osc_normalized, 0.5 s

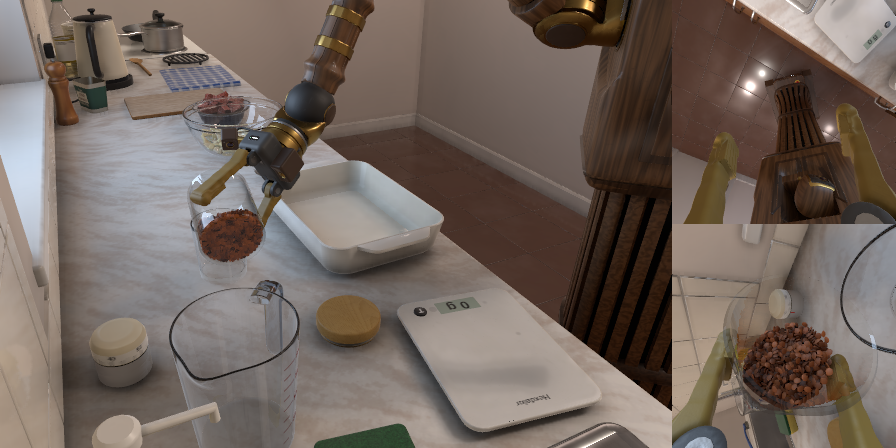R 535 -623 136, 82 -24 -51, -45 27 -85, 89. L 431 -16 421, 0 1 -100, 0 -100 -1, 100. Camera 1068 -279 469, -82 -30 -48, -34 94 0

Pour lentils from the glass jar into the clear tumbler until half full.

[-0.049, -0.038, 0.079, 0.232, -0.285, -0.002, -0.58, 0.000, 0.000, 0.000, 0.000, 0.000, 0.000, -1.00]
